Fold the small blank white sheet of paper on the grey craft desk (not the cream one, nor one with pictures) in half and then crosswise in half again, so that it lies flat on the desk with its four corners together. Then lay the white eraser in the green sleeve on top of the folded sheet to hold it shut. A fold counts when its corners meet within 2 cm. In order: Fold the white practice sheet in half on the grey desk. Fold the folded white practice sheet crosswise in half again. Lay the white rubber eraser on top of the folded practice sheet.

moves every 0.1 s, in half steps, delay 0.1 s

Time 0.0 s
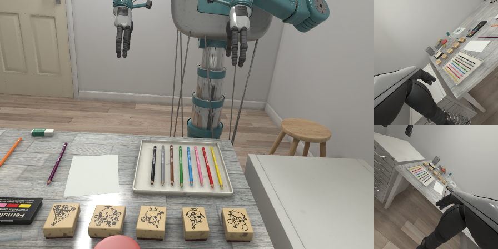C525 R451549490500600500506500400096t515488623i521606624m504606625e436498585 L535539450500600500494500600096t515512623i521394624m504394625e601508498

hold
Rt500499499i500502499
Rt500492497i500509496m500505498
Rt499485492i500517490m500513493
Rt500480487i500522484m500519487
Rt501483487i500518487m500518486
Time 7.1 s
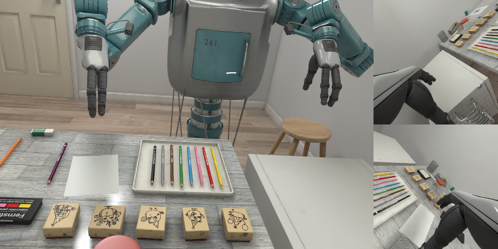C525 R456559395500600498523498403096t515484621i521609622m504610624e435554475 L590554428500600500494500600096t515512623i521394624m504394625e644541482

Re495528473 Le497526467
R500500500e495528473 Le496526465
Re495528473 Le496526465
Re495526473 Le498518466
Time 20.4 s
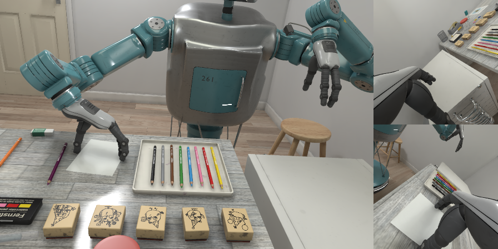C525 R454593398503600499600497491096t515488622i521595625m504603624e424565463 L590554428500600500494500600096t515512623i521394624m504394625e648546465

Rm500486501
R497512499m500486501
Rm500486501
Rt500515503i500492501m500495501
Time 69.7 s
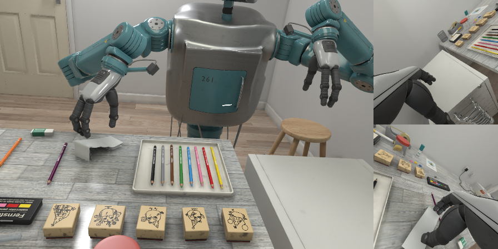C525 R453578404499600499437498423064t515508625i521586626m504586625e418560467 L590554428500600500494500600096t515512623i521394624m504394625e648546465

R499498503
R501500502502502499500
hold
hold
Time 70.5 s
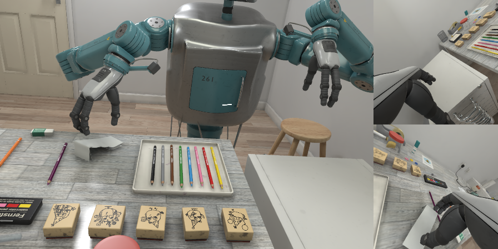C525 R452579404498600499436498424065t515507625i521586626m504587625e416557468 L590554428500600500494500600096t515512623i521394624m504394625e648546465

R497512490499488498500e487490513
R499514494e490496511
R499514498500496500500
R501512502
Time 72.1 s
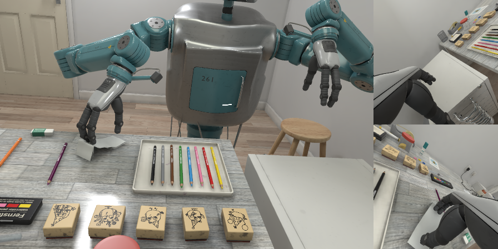C525 R455584407499600499441498419065t515507625i521587625m504587625e414557470 L590554428500600500494500600096t515512623i521394624m504394625e648546465

R500482496
R494484490499500498500
R490490487
R490496487
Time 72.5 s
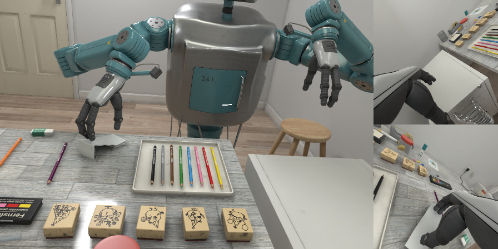C525 R454582405499600499441499419065t515507625i521587625m504587625e415556470 L590554428500600500494500600096t515512623i521394624m504394625e648546465

R493506492
R498512497
R500514500
R501512502
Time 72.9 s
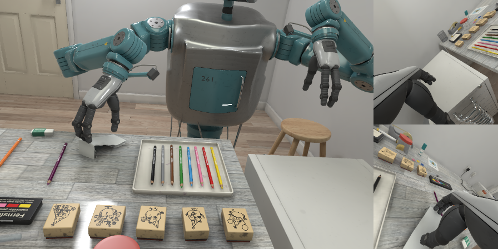C525 R453583404500600499441499419065t515507625i521587625m504587625e414557470 L590554428500600500494500600096t515512623i521394624m504394625e648546465

R503510505
R505510509
R509512511
R509514511
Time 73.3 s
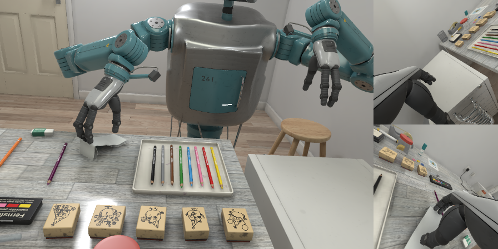C525 R454584405499600498441497419065t515507625i521586625m504587625e414557471 L590554428500600500494500600096t515512623i521394624m504394625e648546465

R509516511
R507516512
R507514512
R505514509i501501500
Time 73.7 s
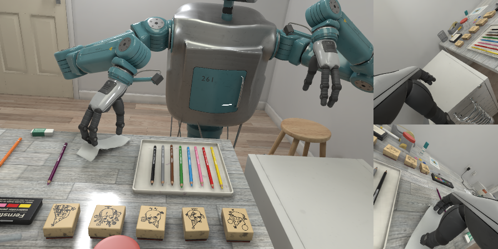C525 R456587408499600498441498419065t515507625i521587625m504587625e414558471 L590554428500600500494500600096t515512623i521394624m504394625e648546465

R506516506
R505518504
R504518502
R501518502
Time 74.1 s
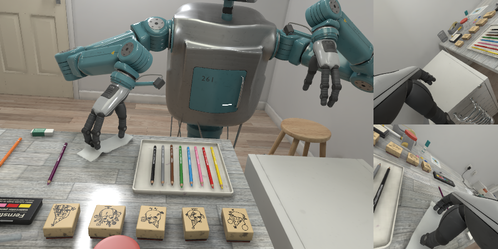C525 R457590409499600498441498419066t515507625i522587625m504587625e414560472 L590554428500600500494500600096t515512623i521394624m504394625e648546465

R501518502m501501501
R500516500i500499500m500500501
R500516500t500504500i499496500m500498500
R500516500t500508500i499494500m500497500
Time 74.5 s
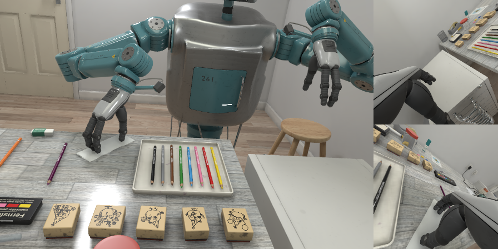C525 R457592409499600498441498419066t515506625i522587625m504587626e414560473 L590554428500600500494500600096t515512623i521394624m504394625e648546465

R500518500t501509500i499493500m500497499
Ri500495500
Rt501507500i500496500m500497500
Rt501506500i500497500
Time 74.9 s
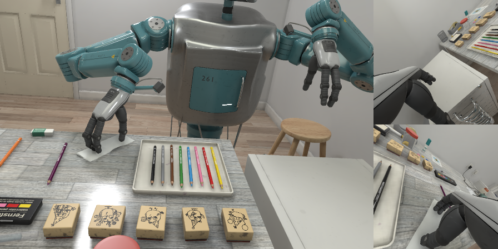C525 R457592408500600499441499419065t514505624i521586625m504586625e414560473 L590554428500600500494500600096t515512623i521394624m504394625e648546465

Rt501505500i500498500m500498500
Rt501504500
R499516503t501503500m500499500
R499514503i500499500
R501508502502500503500
R499506498500496504500t500502500
R498506492499492503500
R498506485501486502500i500499500
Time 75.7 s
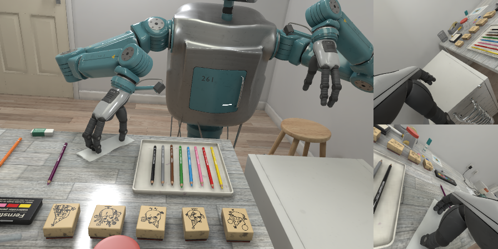C525 R457592408499600499443498418066t515505624i521586625m504585625e414560472 L590554428500600500494500600096t515512623i521394624m504394625e648546465

R498506478500480500500
R497506472500474500500
R494506471500472500500
R495506468500470500500
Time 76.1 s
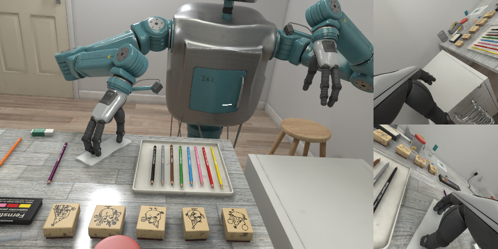C525 R456592404499600499455499410066t514505624i521585625m504585625e413559473 L590554428500600500494500600096t515512623i521394624m504394625e648546465

R495506468500470500500
R495506468498472501500
R495506473498474501500e495490503
R496506477500478500500
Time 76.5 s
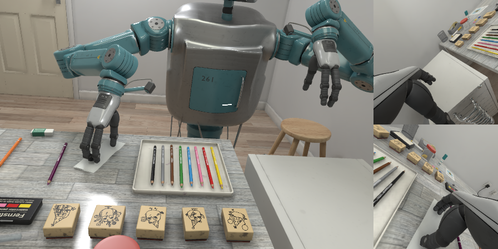C525 R456592398499600499472498404066t514505624i521585625m504585625e413558474 L590554428500600500494500600096t515512623i521394624m504394625e648546465

R496506481500484500500
R497504488500490500500
R500496493
R501490497500498500500
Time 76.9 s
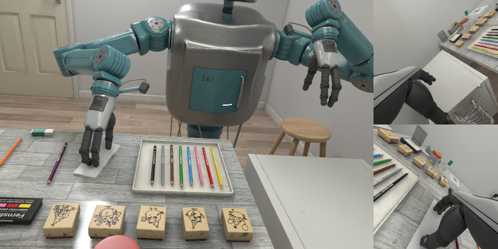C525 R455592394499600498484498401065t515505624i521585625m504585625e412557474 L590554428500600500494500600096t515512623i521394624m504394625e648546465

R500484500
R500474500
R499464498t500501500i500499500m500499500
R499464498t500499500i500502500m500502500
